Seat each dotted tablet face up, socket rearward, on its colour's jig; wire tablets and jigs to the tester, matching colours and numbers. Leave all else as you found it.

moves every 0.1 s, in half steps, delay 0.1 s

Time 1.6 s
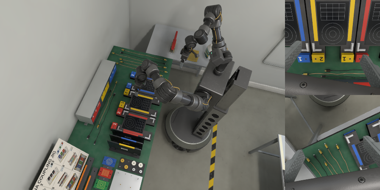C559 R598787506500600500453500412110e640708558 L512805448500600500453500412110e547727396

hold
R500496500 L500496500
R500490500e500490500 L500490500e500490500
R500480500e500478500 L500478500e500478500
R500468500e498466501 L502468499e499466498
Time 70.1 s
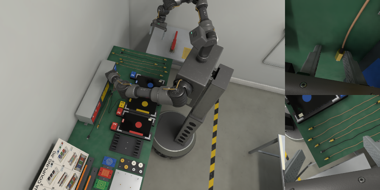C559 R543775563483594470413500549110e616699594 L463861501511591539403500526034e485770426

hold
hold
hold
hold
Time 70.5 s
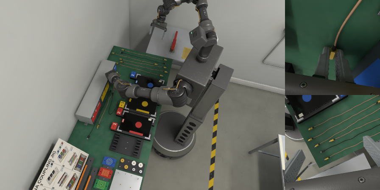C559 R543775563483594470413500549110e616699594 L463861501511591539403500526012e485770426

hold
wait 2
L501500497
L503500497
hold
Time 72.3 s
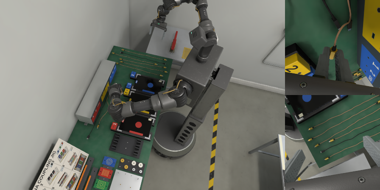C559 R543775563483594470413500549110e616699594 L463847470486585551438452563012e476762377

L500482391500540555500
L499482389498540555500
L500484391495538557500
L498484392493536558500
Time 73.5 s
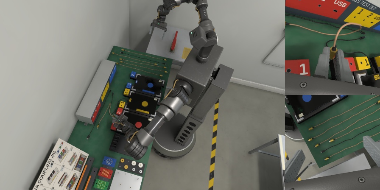C559 R543774563483594470413500549110e616699594 L462838404443552564558470576012e506753321

L498524435484512542500
L500534461490508526500
L500526485495504513500
hold
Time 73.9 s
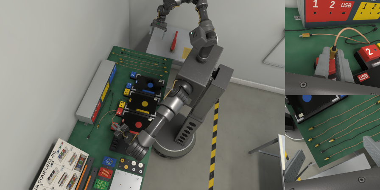C559 R543774563483594470413500549110e616699594 L462842390435541564570498571012e508757321

hold
hold
hold
L500504500
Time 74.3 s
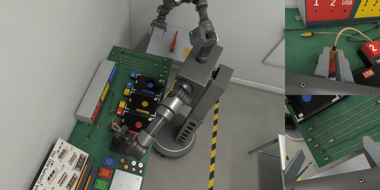C559 R543775563483594470413500549110e616699594 L462844389435540564570500571012e508759322

L498508501
L498512501
L500516500
L502522499
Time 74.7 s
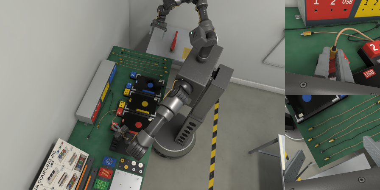C559 R543775563483594470413500549110e616699594 L462845389435540564570500571012e508760322

L502526499
L502530499
L501530497
L501530497
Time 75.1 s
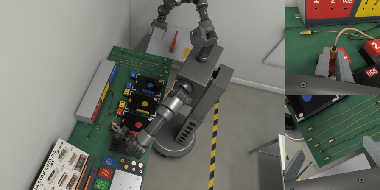C559 R544774563483594470413500549110e616699594 L462847389434538565570501571012e508764324

L501520497
L501512497495500494500
L501502497
L503500497
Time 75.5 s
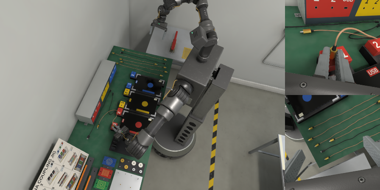C559 R544775563483594470413500549110e616699594 L462848389434538565570500571012e508764325

L503498497
hold
hold
L502498499500500500500
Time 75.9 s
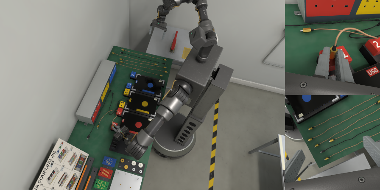C559 R543775563483594470413500549110e616699594 L462848390435540564570500571012e508763324

hold
hold
hold
L502498499500500500510
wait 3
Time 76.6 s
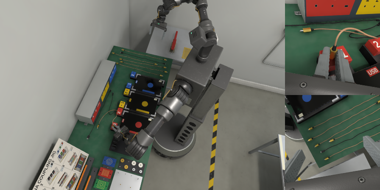C559 R543775563483594470413500549110e616699594 L462848390435540564570500571014e508763324

L508496492
L522484475499498498500
L524464461499492492537
L505440456499478478500
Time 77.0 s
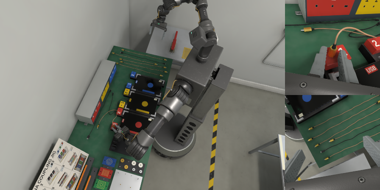C559 R543775563483594470413500549110e616699594 L464847387435541564570500571022e509761322

L479430463500464465500
L458444470498454457500
L448466477498448457500
L442480478497444460500
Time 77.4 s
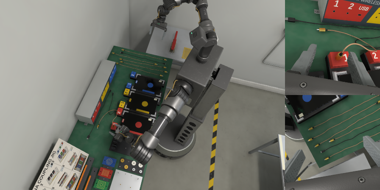C559 R544774563483594470413500549110e616699594 L461835380432556549551487585059e514743314

L440490479498442461500
L437496478497440464500
L438500479495438469500
L436504480492436473500
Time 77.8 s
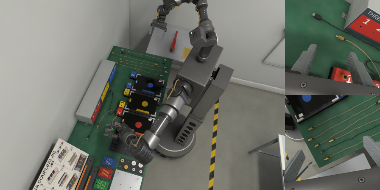C559 R543774563483594470413500549110e616699594 L449832375436574521508479597059e513739314

L435510483491436475500
L434516484491432480500e407536592
L436522485490432483500e406534610
L435528487487430486500
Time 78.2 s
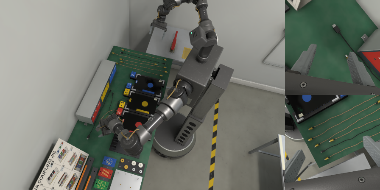C559 R543775563483594470413500549110e616699594 L436833371446584491462486591059e498745327

L441538491485432491500
L446552496484434494500
L454562501485444496500e443546652
L465566505488458499500e461544638
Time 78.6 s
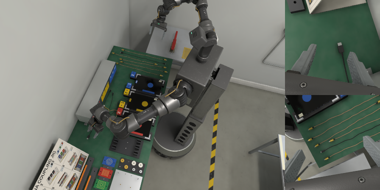C559 R543775563483594470413500549110e616699594 L423840369463585462424496565059e482753352

L475554507492474501500
L490536502496488500500
hold
L502504499
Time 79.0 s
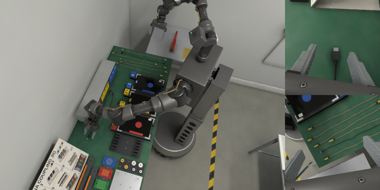C559 R543775563483594470413500549110e616699594 L417850370473582450412500547059e477761373

hold
hold
hold
hold
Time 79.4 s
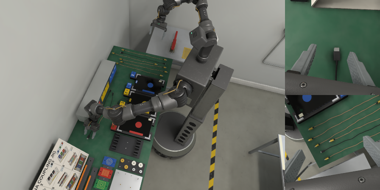C559 R543775563483594470413500549110e616699594 L417851370473582450412500547059e477761374

L499502503
hold
hold
hold
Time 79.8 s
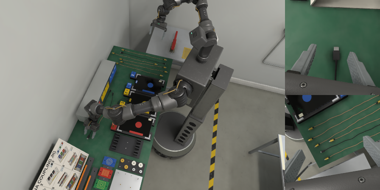C559 R543775563483594470413500549110e616699594 L417851370473582450412500547059e477761374

L500522500
L500542500
L501550502
L499542503
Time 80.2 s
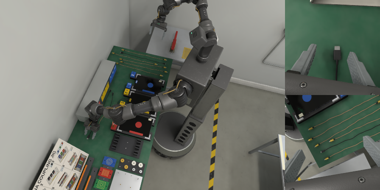C559 R543775563483594470413500549110e616699594 L417855370473582450412500547059e477764376

L501526502
hold
hold
L502500499500498500460
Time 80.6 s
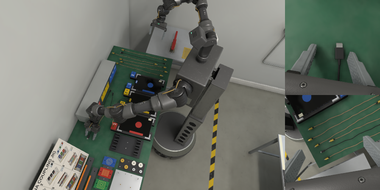C559 R543775563483594470413500549110e616699594 L417861370473582450412500547059e478768380

L500500500500498500460
L500500500500500500460
L499498498500500500460
L499500498500500500468
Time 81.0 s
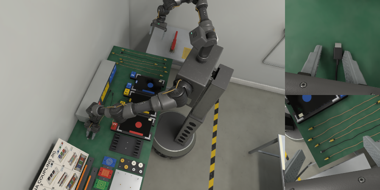C559 R543775563483594470413500549110e616699594 L417861370474582449411500546032e478768380

L500500500
hold
hold
hold
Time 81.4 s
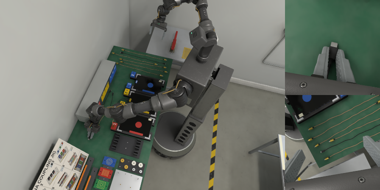C559 R543775563483594470413500549110e616699594 L417861370474582449411500546015e478768380

hold
hold
hold
L502500499
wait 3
L499472498
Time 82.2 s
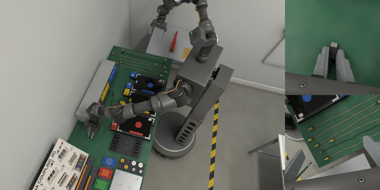C559 R543775563483594470413500549110e616699594 L417861370474582450411500546015e478768380

L500440500
L500404500
L500384500
L499370503e486414464
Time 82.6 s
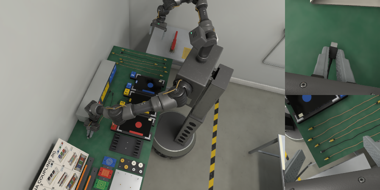C559 R543775563483594470413500549110e616699594 L417850370473582450412500547015e477761374

L501366508503500501500e484396474
L505368522503502503500e488386479
L511370535505504506500e491378489
L516378550507504510500e500376500
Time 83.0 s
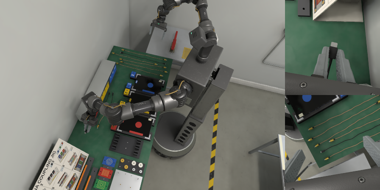C559 R543775563484594470413500549110e616700594 L417824372471583452412498548015e474742367

L521386563510506513500e505382502
L524394579514508518500e511394504
L527402586515510519500e513410510
L527404595515510519500e513418518
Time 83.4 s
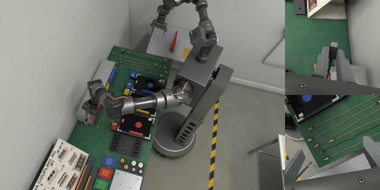C559 R543775563484594470413500549110e616699594 L421801384461582459415486551015e475719367

L528410597517512519500e513426525
L530412601518512520500e515426528
L530412601519512522500e520418539
L530410603519512522500e527406551
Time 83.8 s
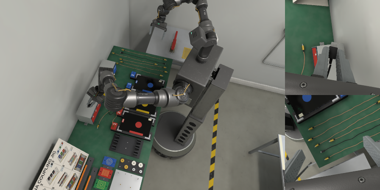C559 R543775563483594470413500549110e616699594 L426782404446580472423468555015e478703371

L530412601519512522500e531414554
L530410603517512523500e536416556
L531412598516512521500e538424555
L531412598518512520500e540432555
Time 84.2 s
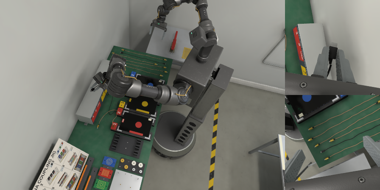C559 R543775563483594470413500549110e616699594 L432764425432572487435448556015e484685382

L532414602518512520500e543438557
L534426605514510518500e541448572
L537440608511508515500e545452585
L538460610509506509500e543462597
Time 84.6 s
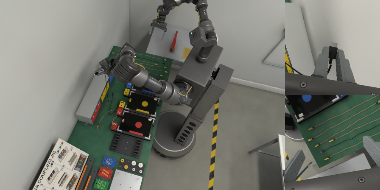C559 R543775563483594470413500549110e616699594 L439747445422562500447434554015e492672395

L538478610505504506500e545474605
L537490608e541490607
L537498608e537502604
L536500606e528518597
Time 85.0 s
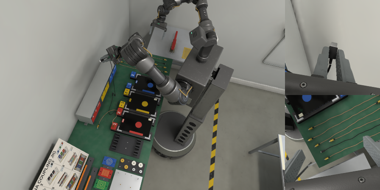C559 R543775563483594470413500549110e616699594 L446741468419558505453429552015e501666416

L539500607
L539500607
L539500607
L538500606
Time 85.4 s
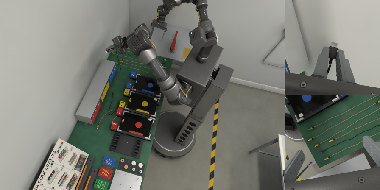C559 R543775563483594470413500549110e616699594 L454741490419558505452429552015e507670435

L539502607
L536510605
L530528592
L509566549500502500500
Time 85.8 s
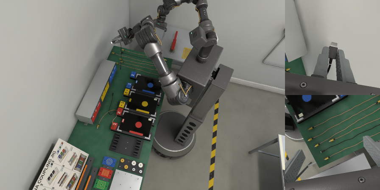C559 R543775563483594470413500549110e616699594 L462742512419558505452429552015e517678454

L490602502497502497500
L475616454488506492500
L473610424480508485500
L477600405471510480500
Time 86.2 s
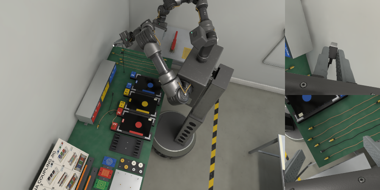C559 R544775564483594470413500549110e616699594 L461760516420560504452432556015e514689460

L483592398467512475500e438516455
L485586397465512476500
L484586395465512476500
L482588396465514476500
